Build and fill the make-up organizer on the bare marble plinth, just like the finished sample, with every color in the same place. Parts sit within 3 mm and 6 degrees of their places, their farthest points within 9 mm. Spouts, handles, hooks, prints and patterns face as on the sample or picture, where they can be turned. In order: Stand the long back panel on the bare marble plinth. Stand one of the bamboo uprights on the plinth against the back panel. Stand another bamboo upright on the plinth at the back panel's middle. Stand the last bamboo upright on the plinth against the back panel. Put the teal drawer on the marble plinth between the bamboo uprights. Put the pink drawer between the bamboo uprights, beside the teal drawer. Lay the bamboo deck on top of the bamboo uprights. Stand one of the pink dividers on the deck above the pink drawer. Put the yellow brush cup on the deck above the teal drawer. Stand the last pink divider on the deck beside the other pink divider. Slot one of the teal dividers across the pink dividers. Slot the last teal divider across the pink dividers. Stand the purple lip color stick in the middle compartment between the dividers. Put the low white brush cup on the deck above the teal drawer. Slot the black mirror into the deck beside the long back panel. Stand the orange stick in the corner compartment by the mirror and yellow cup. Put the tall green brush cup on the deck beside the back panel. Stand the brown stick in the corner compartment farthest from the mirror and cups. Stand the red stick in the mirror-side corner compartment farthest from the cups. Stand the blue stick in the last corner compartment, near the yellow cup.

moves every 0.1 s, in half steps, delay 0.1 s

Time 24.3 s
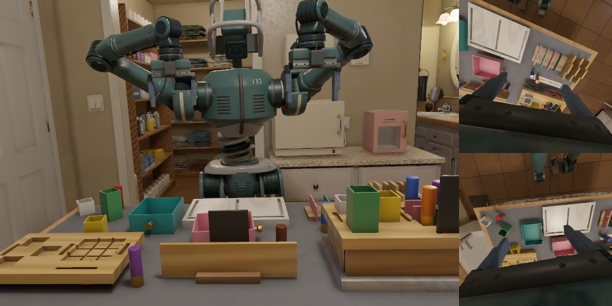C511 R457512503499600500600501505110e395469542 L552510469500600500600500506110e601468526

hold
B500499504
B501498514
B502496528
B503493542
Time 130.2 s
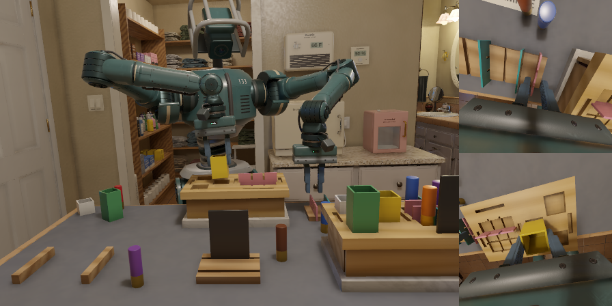C511 R490553480506600493400506507043e413483484 L554572472500600499400500508022e594492532

R502512498 L500500500500498500500
R502512500
R500510500
R500510500
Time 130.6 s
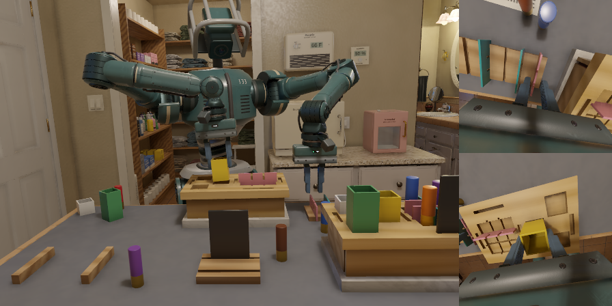C511 R490555480505600493400506507043e414484483 L554572472500600499400500507022e594492532

R498506502
R497504503
R500506502503500503500
R502512498507500506500
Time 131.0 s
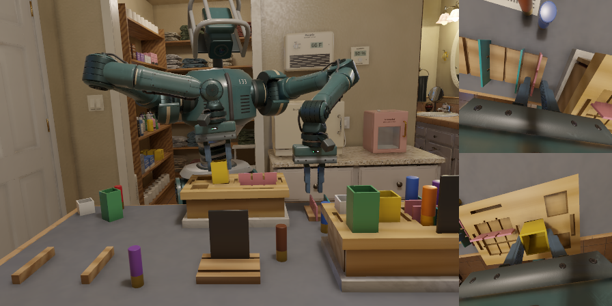C511 R490557480505600493400506507043e414485483 L554572472500600499400500507022e594492532

R503514497510500508500
R505514495508500508500
R503510497505500505500
R500506498
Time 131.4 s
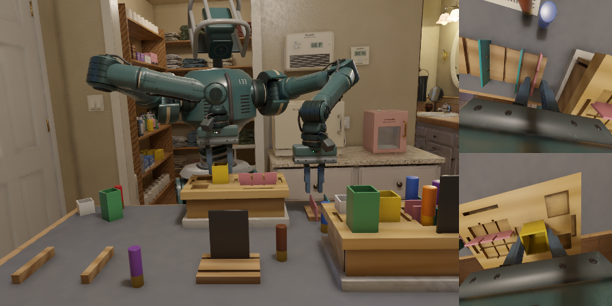C511 R491559479500600499400500507043e418487481 L554572472500600499400500507022e594492532

hold
R500504500
hold
hold
R500504500500500500511
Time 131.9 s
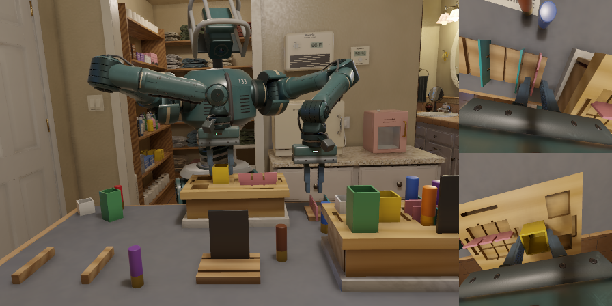C511 R491560479500600500400500507043e418487481 L554572472500600499400500507022e593492532

hold
hold
hold
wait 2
L500512500
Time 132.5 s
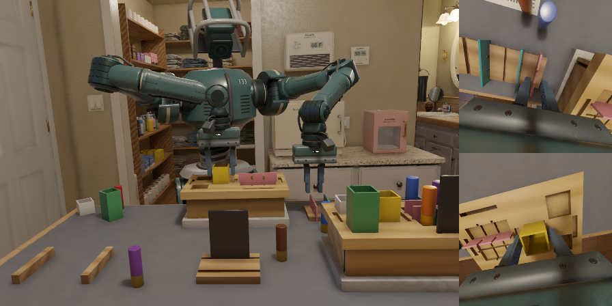C511 R491560479500600500400500507054e418487481 L554572472500600499400500507022e594492532

L498526500
L498536502
L500536502
L500530500
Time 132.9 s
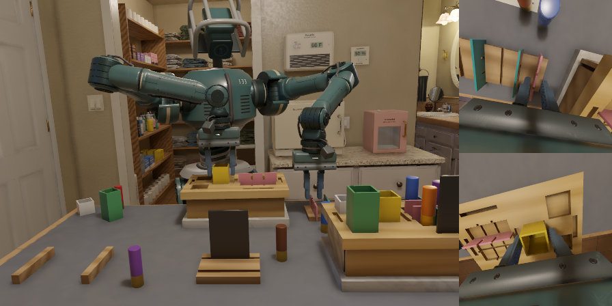C511 R491560479500600500400500507054e418487481 L554578472500600500400500507022e593495531

L500524500
L500516500
L500510500
hold
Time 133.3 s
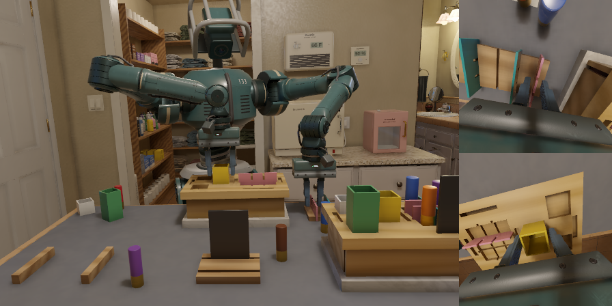C511 R491560479500600500400500507054e418487481 L554582472500600499400500507022e593498530

hold
L500500498500500500478
hold
L500500500
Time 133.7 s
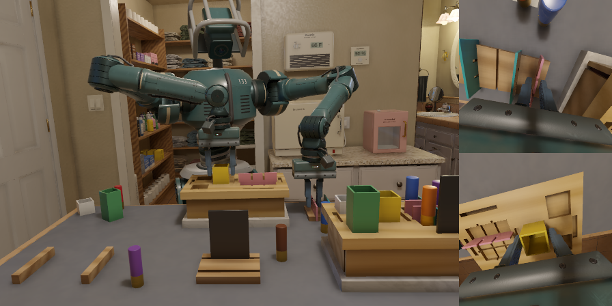C511 R491560479500600500400500507054e418487481 L554582472500600499400500507012e593498530

hold
hold
hold
R500468500 L500474500
R498434498500500500487 L498446502500502500500
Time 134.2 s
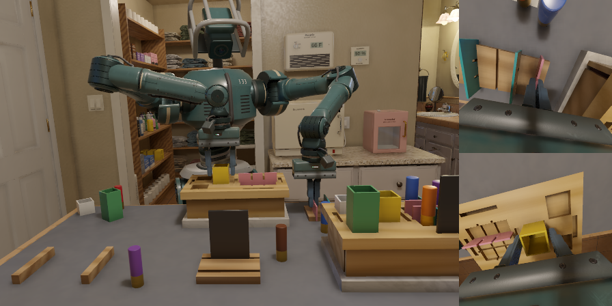C511 R491560479500600500400500507054e418486482 L554582472500600500400500507003e593497530

R493412486498500500500 L489422504500512500500
R486414470494500501500e484460519 L480418506500524500500
R472448439489500502500 L474428507502530498500
R460490411485500501500 L469444510502534498500
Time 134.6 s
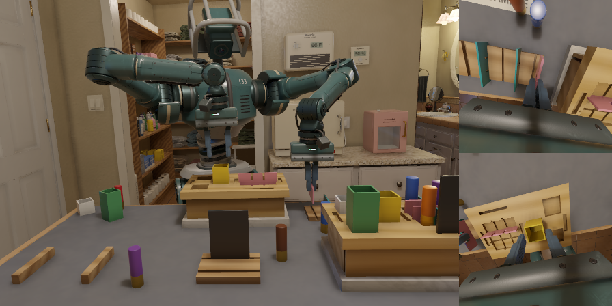C511 R489542475500600496400500507041e414479485 L551566473500600499402500519003e593489532

R451516395484500501500 L467454509502536500500e488472499
R451522395481500502500 L467456509502538500500
R453522398481500502500 L469458510502538500500
R453522398481500502500 L470462508500536500500
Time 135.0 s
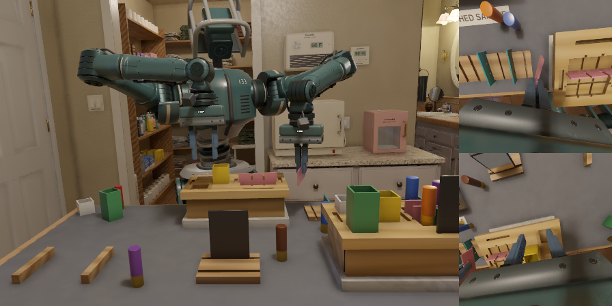C511 R479545454498599485400499507041e408484486 L544556475500600501410500544003e590484532

R451524395481500502500 L470468508500536498500
R453524396481502502500 L469472510502536498500
R453522396482502500500e497514497 L469478510502536500500
R453522398482500500500 L470484508500538500500
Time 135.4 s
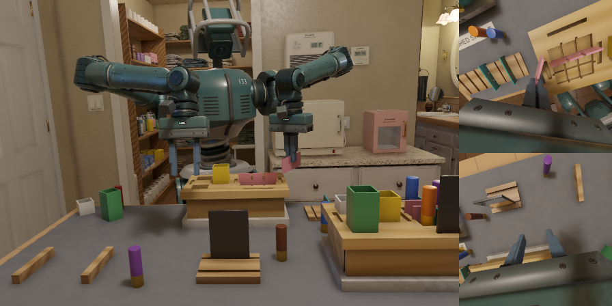C511 R469550432497596472400499508041e406488485 L538550477501600501425500566003e588482531

R453522398479500502500 L468490507500538498500
R453524396479500502500 L469496510502536498500
R453522396482500500500 L469498510502536500500
R454524400482500500500 L470500508500536500500
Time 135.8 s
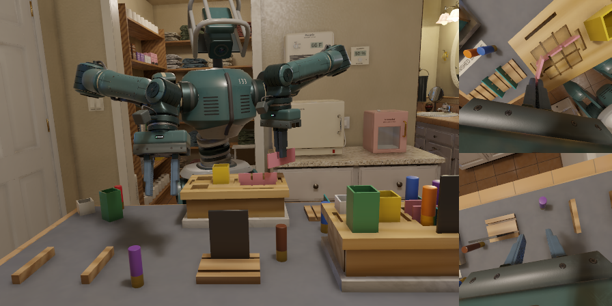C511 R458555410496591460400499507041e408492484 L531548479502600502446500584003e584482529

R463534414484500501500 L470500508500536498500
R472544432487500501500 L468500507500536498500
R484538462492500500500 L470500508500536500500
R497526485 L469500510500538500500
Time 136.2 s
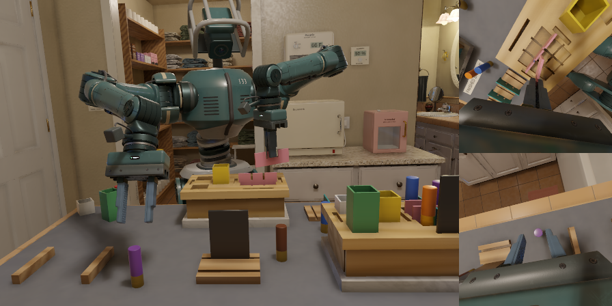C511 R450562394495587451400499508041e412498481 L525548480504600501470500595003e581482526

L469500510500538498500
R502504500 L470504508500536498500
L472520506500532500500
L476534507500526500500
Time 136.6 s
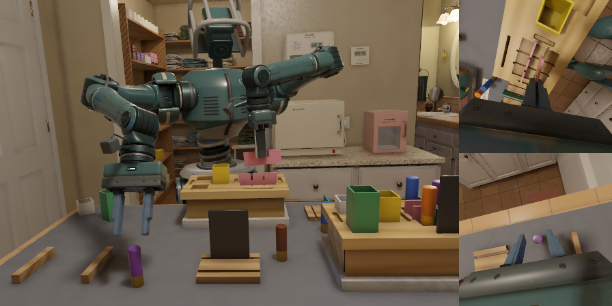C511 R450564393496587450400500507041e412499481 L518548482505600500497500600003e577483524

L487534505500516500500e488510491
L496524501
L500510500
L500504500500500500500
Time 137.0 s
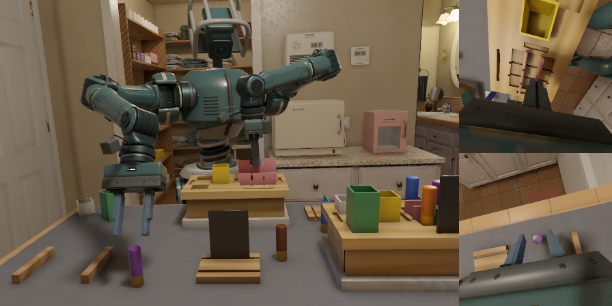C511 R450564393496587450400499507041e412499481 L516554483505600499507500600003e576485523

hold
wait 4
L501506504
L503510507
L503514505
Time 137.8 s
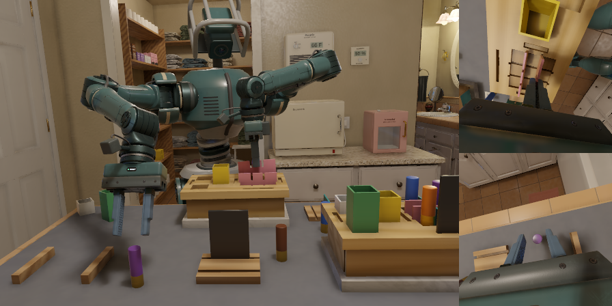C511 R450564393496587450400500507041e412499481 L516555483505600499507500600003e576486523

L502512500
L502510500
L500510500
L498508500
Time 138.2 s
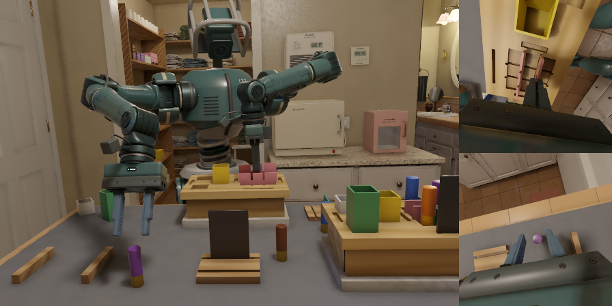C511 R450564393496587450400500507041e412499481 L516558484505600499507500600003e576486523

L496506499
L498508500500500502500
L500512500501500504500
L502514500501500506500
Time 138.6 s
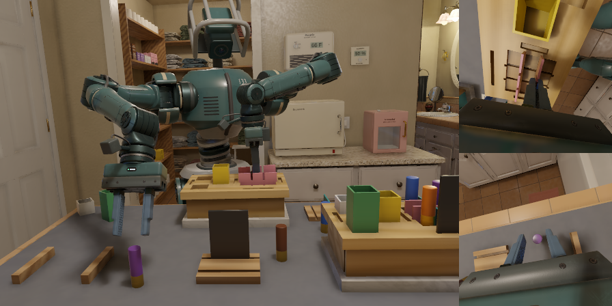C511 R450564393496587450400500507041e412499481 L516560484504600499507500600003e577488522

L502514500501500506500
L502512500501500504500
L500510500
hold
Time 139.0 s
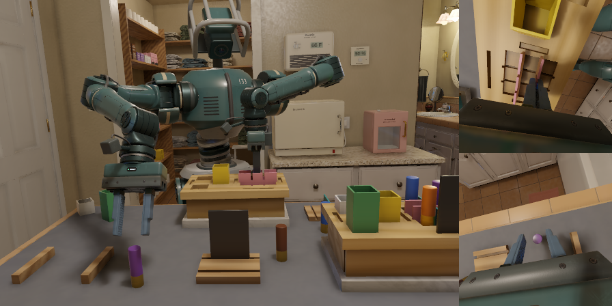C511 R450564393496587450400500507041e412499481 L516562484500600500507500600003e578490523

hold
L500506500500500500513
hold
hold
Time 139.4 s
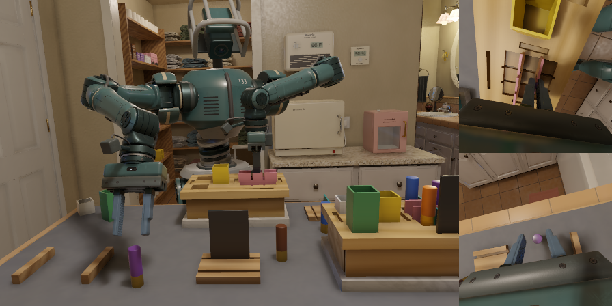C511 R450564393496587450400499507041e412499481 L516563484500600500507500600015e578490523

hold
hold
hold
hold
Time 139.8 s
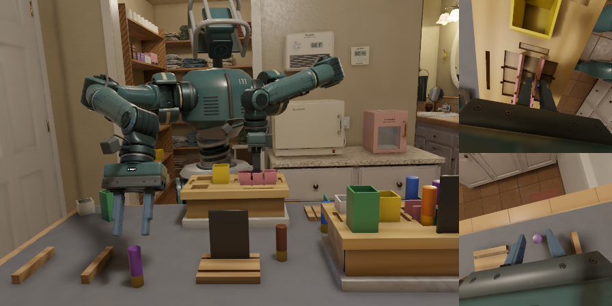C511 R450564393496587450400499507041e412499481 L516563484500600500507500600016e578490523

hold
hold
hold
L500470500
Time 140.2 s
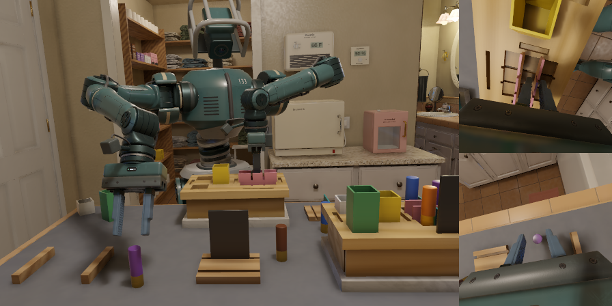C511 R450564393496587450400500507041e412499481 L516563484500600500507500600016e578490523

L502440500500498500506
L511426496500488500500
L524436495500478500500
L535464491500470500500
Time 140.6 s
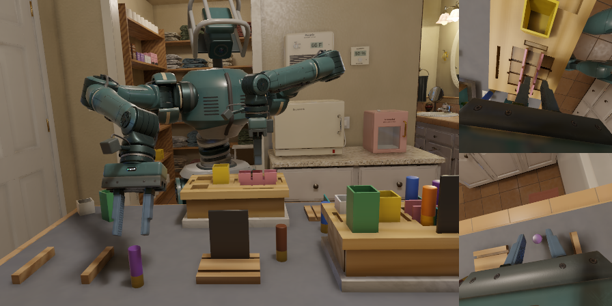C511 R450564393496587450400500507041e412499481 L518551483500600500501500600022e579486524

L539496490500466500500
L539512490500464500500
L539514490500462500500
L539512490500462500500
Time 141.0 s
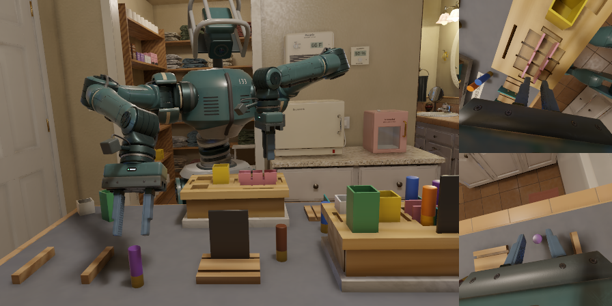C511 R450564393496587450400500507041e412499481 L526550481500600500476500597022e584484527

L539510490500462500500e516496512
L539512490500464500500
L539512488500464500500
L541514490500464500500
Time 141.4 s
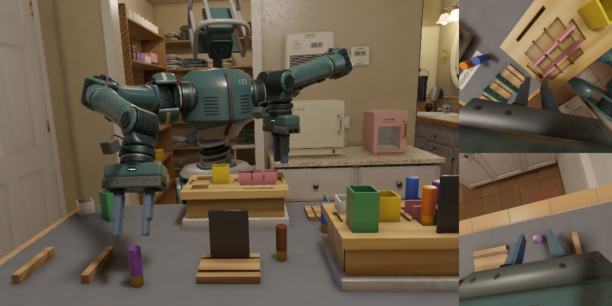C511 R450564393496587450400500507041e412499481 L535552479500600500448500585022e589484530

L539514490500462500500
L539516490500462500500
L539518488500464500500
L539518490500464500500
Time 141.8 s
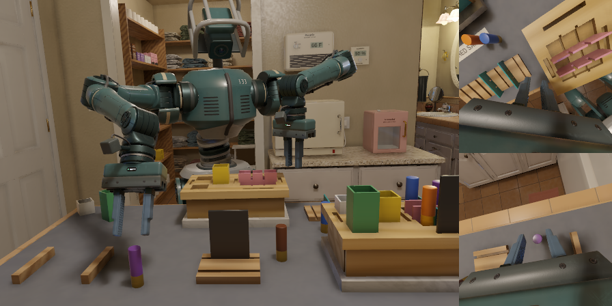C511 R450564393496587450400500507041e412499481 L543556476499600500427500568022e592486533

L539520490500464500500
L539520490500464500500
L539520490500464500500
L539518490500462498500
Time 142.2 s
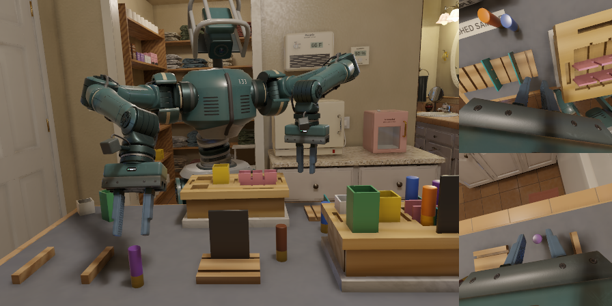C511 R450564393496587450400500507041e412499481 L551559475499600500413499549022e595487534

L541518490500462498500
L539518490500464500500
L539522490498464500500
L535534491500468500500
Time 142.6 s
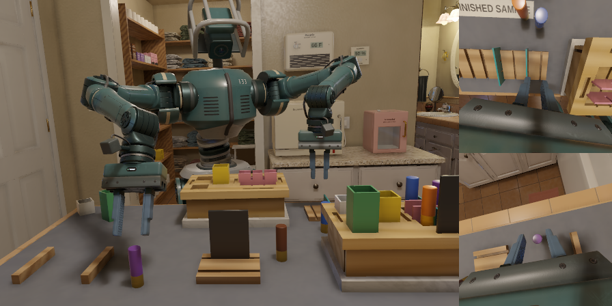C511 R450564393496587450400500507041e412499481 L559563472500600500403500524022e597489535

L528544492500474500500e502514498
L517538496500484500500
L507526497
hold
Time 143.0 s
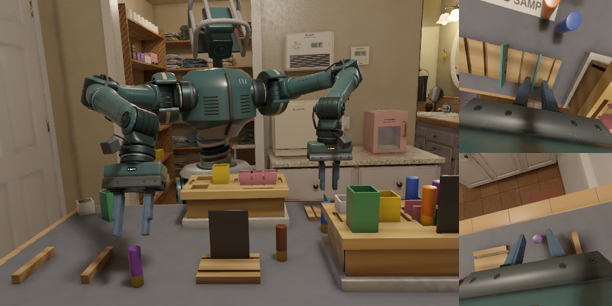C511 R450564393496587450400500507041e412499481 L564572471500600500400500508022e598493535

hold
L498500500
hold
hold
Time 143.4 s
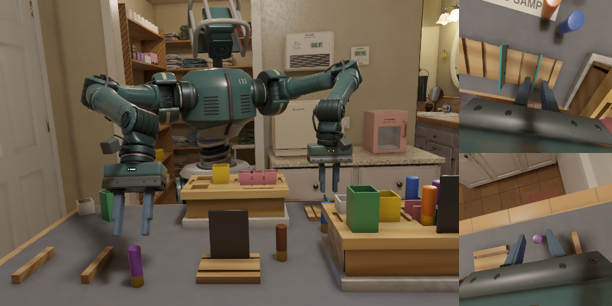C511 R450564393496587450400499507041e412499481 L564572471500600500400500508022e597493535

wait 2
L500512502
L500526502
L500536502
L500538500
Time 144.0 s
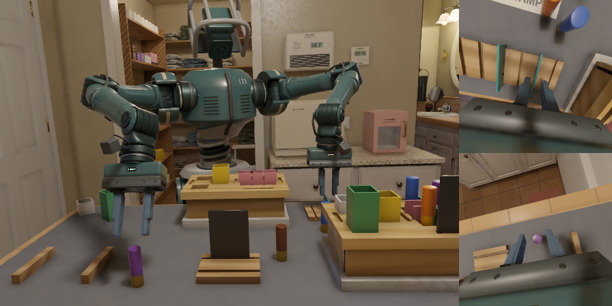C511 R450564393496587450400500507041e412499481 L564576471500600500400500508022e597494534

L500532500
L500524500
L500514498
L500510500
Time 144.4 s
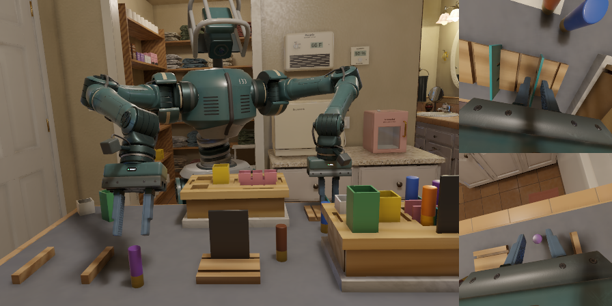C511 R450564393496587450400500507041e412499481 L564582471500600500400500508022e597498533

hold
hold
L500500500500500500478
hold
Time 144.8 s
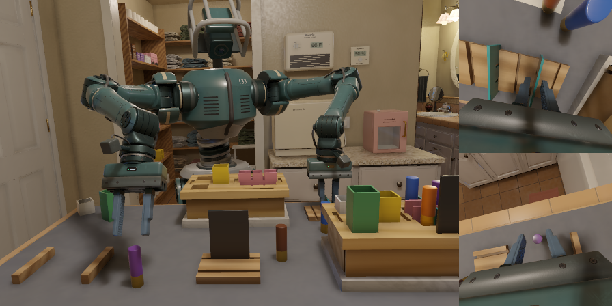C511 R450564393496587450400500507041e412499481 L564583471500600500400500508022e597499533

hold
hold
hold
hold
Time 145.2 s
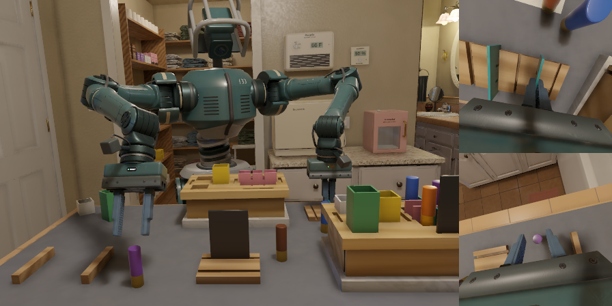C511 R450564393496587450400500507041e412499481 L564583471500600500400500508003e597499533

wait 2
L500474500
L496446501
L479422502
L459414508
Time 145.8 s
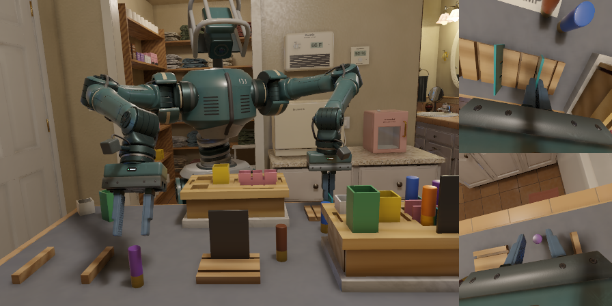C511 R450564393496587450400499507041e412499481 L563575471500600499400500508003e597496534

L438420511
L421432514
L413440514e463458484
L411440513
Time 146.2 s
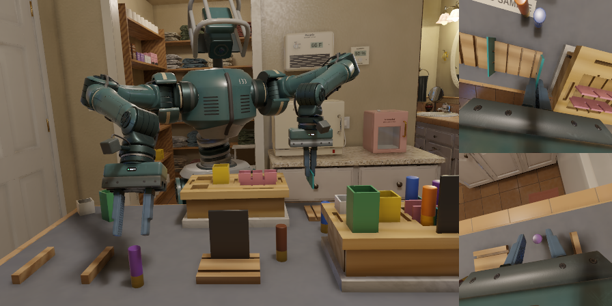C511 R450564393496587450400499507041e412499481 L547558474500600499400500508003e592485533

L409444513500498500500
L407450515
L404460516
L402470516
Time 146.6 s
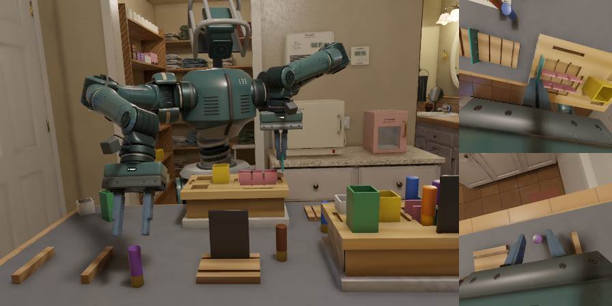C511 R450564393496587450400499507041e412499481 L527547477500600499400500507003e582478528

L413494514
L428514511
L458522505
L483518502
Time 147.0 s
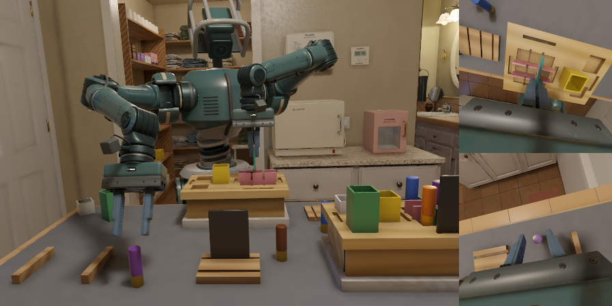C511 R450564393496587450400499507041e412499481 L513548480500600500400500507003e573477525

L498512500
hold
hold
hold
hold
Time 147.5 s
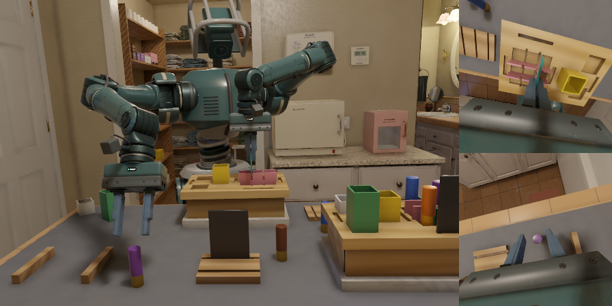C511 R450564393496587450400500507041e412499481 L512550480500600500400500507003e572479523

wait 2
L500502500
L500506500
L500510502
L500514502
L500518500
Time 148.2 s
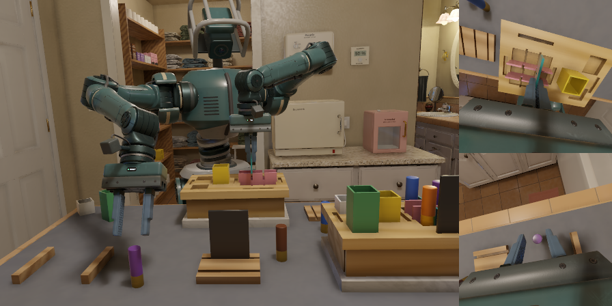C511 R450564393496587450400500507041e412499481 L512551480500600499400500507003e572479523

L500522500
L500524500
L500524500
L500522500
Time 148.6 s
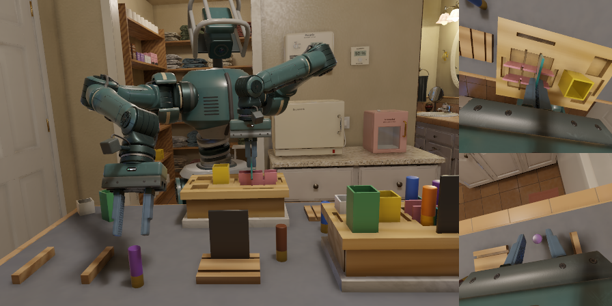C511 R450564393496587450400500507041e412499481 L512555480500600499400500507003e572482522

L500518500
L500512500
hold
hold
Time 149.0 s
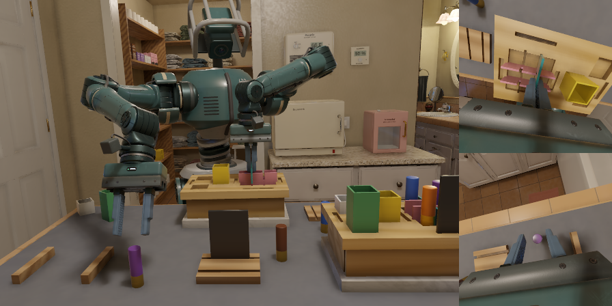C511 R450564393496587450400500507041e412499481 L512557480500600500400500507003e572482522

L500508500
L500510500
L500512500
hold
hold
L500504500
L500498500
L500496500
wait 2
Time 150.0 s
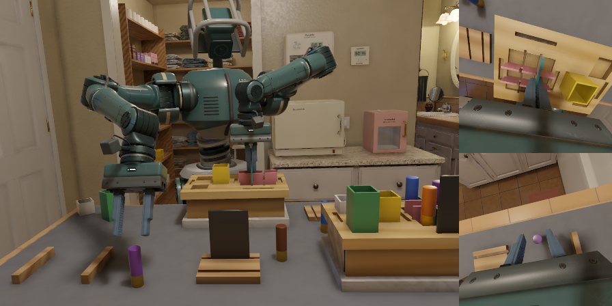C511 R450565393496587450400499507041e412499481 L512557480500600500400500507003e572482522

L500500498
L500504498
L500508500
L500508500
